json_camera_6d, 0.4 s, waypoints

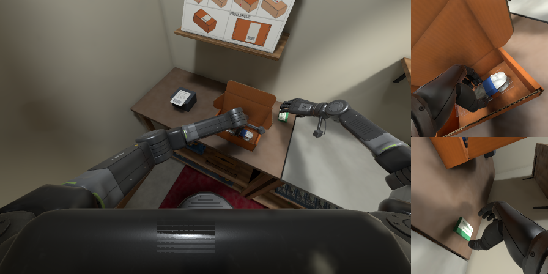R 456 -129 738, 22 -2 98, -90 -39 19, 69, tips 15 5 125, 21 89 126, 4 89 125, -13 90 122, -27 89 109. L 180 -38 726, 0 52 86, -50 74 -45, 41, tips 15 -18 124, 20 -74 126, 4 -74 125, -13 -71 122, -27 -69 110. Base. Head 0 58. Camera 1411, 0 -52 -86
{"right": {"position": [0.456, -0.129, 0.738], "rotation": [-0.378, 0.920, 0.101, -0.900, -0.390, 0.193], "gripper": 0.069, "thumb": [0.015, 0.005, 0.125], "index": [0.021, 0.089, 0.126], "middle": [0.004, 0.089, 0.125], "ring": [-0.013, 0.090, 0.122], "little": [-0.027, 0.089, 0.109]}, "left": {"position": [0.180, -0.038, 0.726], "rotation": [0.866, 0.428, -0.259, -0.500, 0.741, -0.447], "gripper": 0.041, "thumb": [0.015, -0.018, 0.124], "index": [0.020, -0.074, 0.126], "middle": [0.004, -0.074, 0.125], "ring": [-0.013, -0.071, 0.122], "little": [-0.027, -0.069, 0.110]}, "base": [0.000, 0.000, 0.000], "head": [0.000, 1.013]}

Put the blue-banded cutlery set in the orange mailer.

{"right": {"position": [0.457, -0.135, 0.748], "rotation": [-0.386, 0.910, 0.153, -0.893, -0.410, 0.186], "gripper": 0.069, "thumb": [0.015, 0.005, 0.125], "index": [0.021, 0.088, 0.125], "middle": [0.004, 0.089, 0.125], "ring": [-0.013, 0.090, 0.122], "little": [-0.028, 0.092, 0.108]}, "left": {"position": [0.179, -0.032, 0.739], "rotation": [0.866, 0.426, -0.262, -0.500, 0.743, -0.444], "gripper": 0.026, "thumb": [0.016, -0.030, 0.122], "index": [0.020, -0.066, 0.125], "middle": [0.004, -0.070, 0.124], "ring": [-0.013, -0.070, 0.122], "little": [-0.027, -0.069, 0.110]}, "base": [0.000, 0.000, 0.000], "head": [0.000, 1.013]}
